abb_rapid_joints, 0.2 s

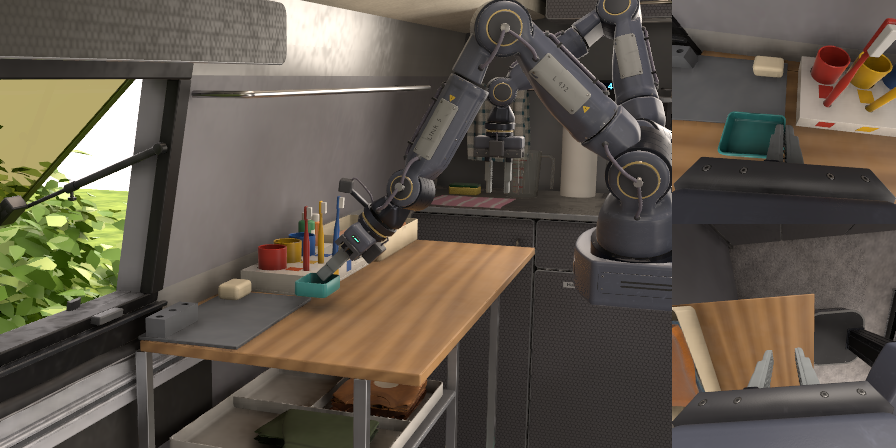R joints 28 16 26 113 -33 56 -74, 391 -284 982, 0 0 -100, -100 0 0, 30. L joints 1 43 -24 106 -33 -18 17, 592 324 886, 71 1 -71, 2 -100 0, 2. Torso joints 539. Base. Camera 9 1850 1239, 34 -93 -16, -94 -35 0
T_ROB_R: MoveAbsJ [28.4,15.8,25.6,113.2,-33.0,55.9,-74.2], vmax, fine, tool0;
T_ROB_R: g_MoveTo 30.4;
T_ROB_L: MoveAbsJ [1.0,43.0,-23.9,105.6,-32.5,-18.5,17.1], vmax, fine, tool0;
T_ROB_L: g_MoveTo 1.7;
Set_torso [539.1];
Set_base [0.0,0.0,0.0];

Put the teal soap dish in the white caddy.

T_ROB_R: MoveAbsJ [28.4,16.0,25.5,113.2,-33.1,55.6,-74.1], vmax, fine, tool0;
T_ROB_L: MoveAbsJ [-3.5,43.3,-27.9,108.5,-30.9,-20.7,18.1], vmax, fine, tool0;
T_ROB_L: g_MoveTo 0.8;
Set_torso [540.6];
Set_base [0.0,0.1,0.0];
